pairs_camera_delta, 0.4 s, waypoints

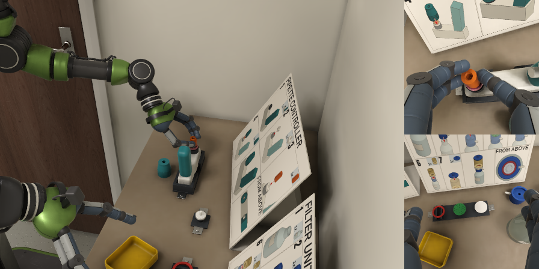R -153 197 702, 73 63 25, -25 59 -77, 126, tips 0 -75 146, 12 74 147, -12 74 147. L -27 13 1198, 74 56 36, -31 77 -56, 11, tips 0 15 145, 12 -11 146, -12 -16 147. Base. Camera 828, 1 -80 -60

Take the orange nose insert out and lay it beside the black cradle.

R: position x=+0 y=+0 z=+0 index index_x=+0 index_y=+0 index_z=+0 middle middle_x=+0 middle_y=+0 middle_z=+0 | L: position x=+0 y=-8 z=-6 rotation rx=-0.1 ry=+0.0 rz=+0.0 grip=-11 thumb thumb_x=+0 thumb_y=-3 thumb_z=-1 index index_x=+0 index_y=+1 index_z=+0 middle middle_x=+0 middle_y=+5 middle_z=-2
